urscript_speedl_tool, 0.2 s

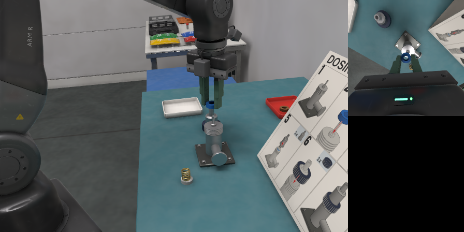R 70 308 674, 0 100 0, 74 0 -67, 27. Camera 461, -3 45 89, 100 7 0

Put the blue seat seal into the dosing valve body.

speedl(in_tool([-0.011, 0.025, 0.052, 0.00, 0.00, 0.00]), a=5)
rq_move(195)
